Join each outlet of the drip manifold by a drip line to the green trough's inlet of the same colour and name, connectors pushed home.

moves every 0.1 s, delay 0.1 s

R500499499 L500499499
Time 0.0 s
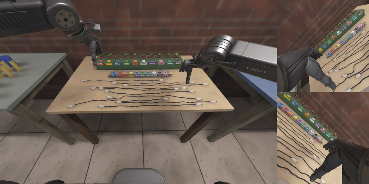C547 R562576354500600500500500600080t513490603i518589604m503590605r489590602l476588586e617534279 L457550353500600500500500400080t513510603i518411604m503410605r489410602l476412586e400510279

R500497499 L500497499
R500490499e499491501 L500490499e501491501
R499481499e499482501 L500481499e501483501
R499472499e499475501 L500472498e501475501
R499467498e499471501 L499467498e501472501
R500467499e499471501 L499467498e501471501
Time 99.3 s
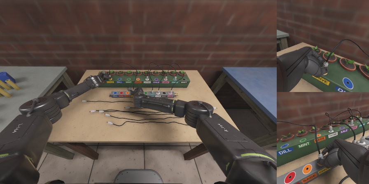C547 R493633381444565552567498575001t513530604i513551605m505537553r491536547l482535543e564586303 L442623410557562555567505426003t513471604i513450606m506462553r492464547l482465543e414576299

Rt501519492i503482492 Lt502481492i504520491
R500500499t502524489i505476489 Lt502476489i505525487
R500501499t503529485i506472485 L500501498t503473486i506529484
R499502499t502526488i505475488 L500502498t503472486
R499505499t501522490i504478490 L500505498t502475488i505527486
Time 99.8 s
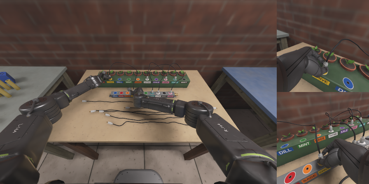C547 R493634381444565552567498575001t513531604i513551605m505537553r491536547l482535543e564587303 L442623410557562555567505426001t514470603i513451605m506462553r492464547l482465543e414576299

R499506499t501520491i504480491 L501507498t503473486i506529484
R500508499t502523490i504477490 L501508498
R500509499t502525488i505474487 L501509499
R500511500t502528486i506472485e494511495 L501510499
R499510500t502529485i506471484e494512494 L501510499
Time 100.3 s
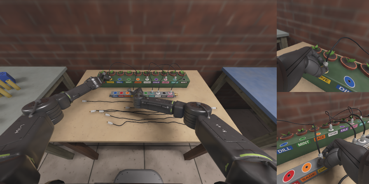C547 R492636381444565552567498574001t514531604i513551605m505537553r491536547l482535543e563588303 L442625410557561555567505426001t514470603i513451605m506462553r492464547l482465543e414577299

R500509499 L501509499
L501508499
R499505500t502529484 L501505499
R499502500 L501502499
R499499500 L501499499
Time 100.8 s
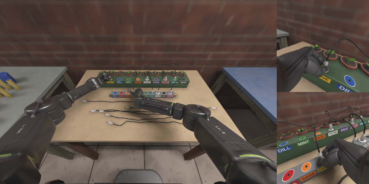C547 R492636382444564552567498575000t515532604i514551605m505537553r491536547l482535543e562590303 L442625411557561555567505426001t515469603i514450606m506462553r492464547l482465543e415578300

R499497500 L501497499t500474487i506530483
R500497500 L501497499499500500500
hold
R500498499
L500498498
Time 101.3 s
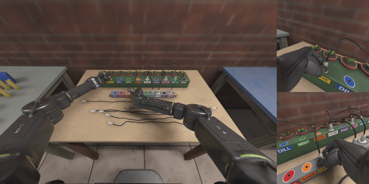C547 R493636381444565552567498575000t514532604i513551605m505537553r491536547l482535543e563590302 L442625410556562555567504426001t514470603i513450605m506462553r492464547l482465543e414577299

Rt503526488i505474488
Rt502518493i503482493m500501499r500501499l500501499 Lt500481492i504523489
Rt502513495i503486495 Lt500490496i503515494r500499499
Lt499489496
Rt501509497i501490497 Lt500493498i501510497
R500500499t500502499i500498499 L501499498t500498499i500502499r500501500
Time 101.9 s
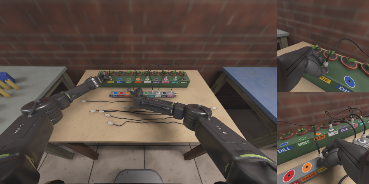C547 R493636380444565552567498574001t514531604i514552605m505538552r491537546l481536542e563590301 L442625410556562555567504426002t514471603i515450606m506462553r492463546l482465542e414577298

Rt499500500i499500500 Lt500499500i499499500
R500500499t500499500i500501500 L501499498t500501500i500499500
Rt500498500i499501500 Lt500501500i500499500
Rt500498500i500502500 Lt500502500i500498500
Rt500491500i500506500m500500502r500499501l500499501 Lt499506500i499493499m500501502r500500501l500500501
R501499499t500492500m500499505r500498505l501498504 Li499494499m500500505r500501505l500501503
Ri500503500m500497507r500497505l501498505 Lm500500505r500501504l501502505
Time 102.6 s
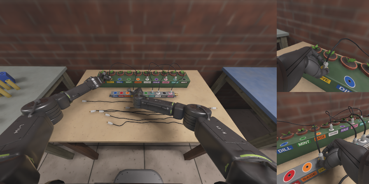C547 R492636381444565552567498575011t513524604i513558606m505538553r491536547l481535543e563590301 L442625410557562555567504426010t513476604i513444605m506463554r492465547l482465543e414577299

Ri500499500m500499506r500499505l500499503 Lm500500505l500501503
Rm500500505r500500503l501498503 Lt500501501m500501504r500501504
R501498498m500500502r500501503l501499502 L500498498m499501504l500500501
R503496497m500500502r500500502l501499502 L499496496m499500502r500500504
R506492494l500500501 L496493494m500500502r500500502l500500501
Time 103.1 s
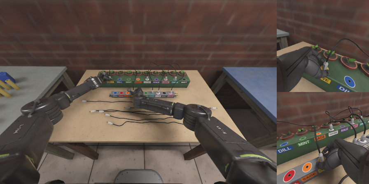C547 R492636380444565552567498575014t513520604i513558606m505536561r491534554l482532548e563590301 L442624410557562555567504426014t513479605i513441605m505463561r492466554l482466547e414577299

R511485489500499499500r500500501 L492487490l500500501
R515476484499497498500r500500501l500501501 L489480486499502501500l500500501e478481494
R518464479497492495500e537479503 L486469484498506504500l501501502
R518453476495486493500e543468505 L485461484496511506500
R517445474493481490500t499500500e544458506 L486454485493515509500
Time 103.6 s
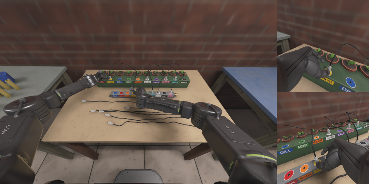C547 R498625375444568546561497579014t513520604i513558606m505536562r492534555l482533550e575584302 L437616405557564551563505422014t513479605i513441605m506463562r492466555l482467550e405568296

R516442473492477488500e542451505 L486449487491518511500e488433502
R519442473491476486500e539447503 L486444489490520513500e491444499
R524446472491476484500e539447498 L488440488491522514500e493460496
R536459472491479482500e539452492 L495445482491523515500e493470493
R548473472491483480500e539460486 L502454474492524517500
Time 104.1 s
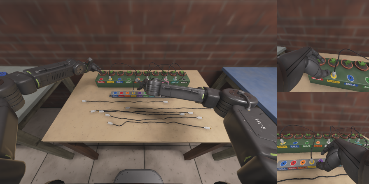C547 R505606365447581524538497593014t512520604i513558606m505536562r492534555l482533550e588569303 L432598401555578530544504410014t513479605i513441605m506463563r492466555l482467550e401550295

R560490473492488477500e540469480 L509471463494521521500
R569501474493491475500e540477475 L514485454496518524500
R574509475494493474500e538483472 L518498447498515527500
R577512476495494474500e536484470 L520506443499514528500
R577514476495495474500 L521512442499513529500
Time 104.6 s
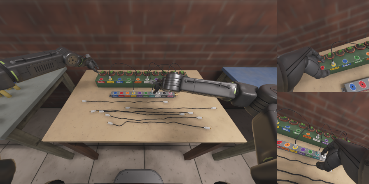C547 R530605355472596510523496597014t512520604i513558606m505536562r492534555l482533550e604557295 L435590385534593512517506402014t513479605i513441605m506463563r492466555l482467550e395539289

R577515476495496474500 L520517443500512529500
R577516476494496474500 L520523444500512529500
R577516475494496473500 L520528446500513528500
R578516475495495473500e525495464 L519532448500513528500
R577516475495495473500 L519535449500513528500
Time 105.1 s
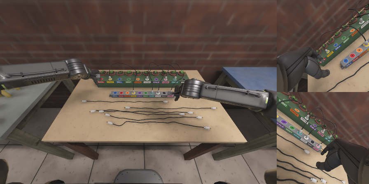C547 R561610346507600503515496599014t512520604i513558606m505536562r492534555l482533550e617553282 L441598364497600509498508400014t513479605i513441605m506463563r492466555l482467550e391535284

R577516475495496474500 L518536449501513529500
R576516476495496474500 L518536450501513528500
R571515477495496476500 L517534453500512527500
R564513479496496478500 L515531457500510524500
R550511483497497482500 L512524466500508518500
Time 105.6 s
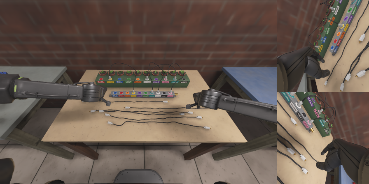C547 R592616337540592499508498600014t512520604i513558606m505536562r492534555l482533550e626553267 L447612345462591513478504403014t513479605i513441605m506463563r492466555l482467550e394538289

R535507488498498487500 L508517476500506513500
R520504492 L504509486
R509501496499500496500
R503500498
hold
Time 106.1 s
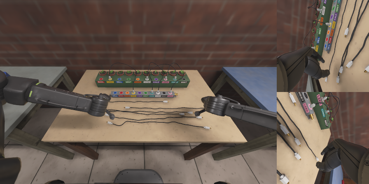C547 R604619333553585498505499600014t512520604i513558606m505536562r492534555l482533550e628554259 L449617337449585515471500404014t513479605i513441605m506463563r492466555l482467550e400541295

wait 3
R499499499
R498499499 L499500499
L498501499
hold
hold
R499499499
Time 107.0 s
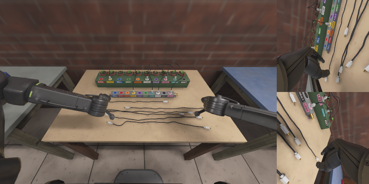C547 R604619333553585498505500600014t512520604i513558606m505536562r492534555l482533550e628554259 L449618337450585515471500404014t513479605i513441605m506463563r492466555l482467550e400541295

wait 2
R499505499500500498500 L500505499501500502500
R499512499500500496500 L501513498501500504500e511506510
R499525499500500492500 L501527498502500508500e531501523
R499536499499500489500 L502540498503500511500e552497534
R498545499499499487500e485516534 L501547500504500513500e566498539
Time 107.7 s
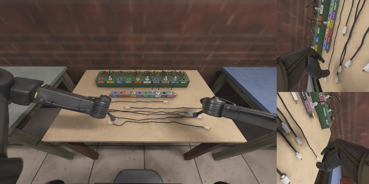C547 R604622333556583497506499600014t512520604i513558606m505536562r492534555l482533550e628555262 L449621337446583516471500404014t513479605i513441605m506463563r492466555l482467550e403542298

R498546499499499486500e482518535 L501539501503501511500e558502530
R498534499 L500523501
hold
R498506498
R499501498500500499500
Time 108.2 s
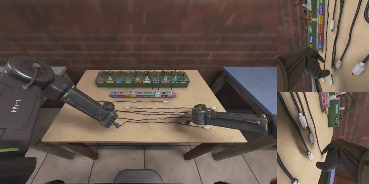C547 R603637333568573497505500600014t512520604i513558606m505536562r492534555l482533550e622561272 L449634337436575519471499404014t513479605i513441605m506463563r492466555l482467550e421542307

hold
hold
hold
hold
R499500499 L499502499500499498500
